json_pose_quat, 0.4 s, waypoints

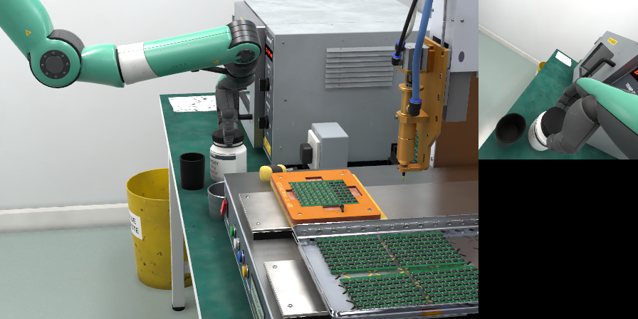R 671 85 115, 0 0 -100, 7 100 0, 62, tips 22 15 153, 30 99 155, 6 97 155. Camera 446 -1619 702, 14 92 -36, 99 -14 0
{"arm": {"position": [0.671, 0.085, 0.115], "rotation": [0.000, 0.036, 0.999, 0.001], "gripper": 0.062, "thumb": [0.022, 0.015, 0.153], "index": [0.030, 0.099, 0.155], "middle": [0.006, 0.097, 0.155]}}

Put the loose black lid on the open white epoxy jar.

{"arm": {"position": [0.672, 0.085, 0.119], "gripper": 0.047, "thumb": [0.025, 0.052, 0.145], "index": [0.030, 0.075, 0.151], "middle": [0.006, 0.084, 0.152]}}
